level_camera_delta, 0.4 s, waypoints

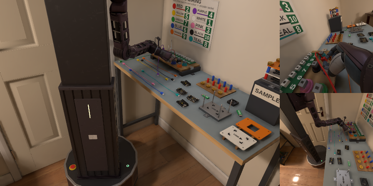R 241 562 1357, 73 55 41, 52 -5 -85, 0, tips 15 29 91, 16 45 93, 5 38 52, -8 36 46, -18 35 42. Base. Camera 1446, 0 53 85, 100 -1 0

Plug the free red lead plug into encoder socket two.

R484477483464484494501t501520488i504481484r500500500l501499501
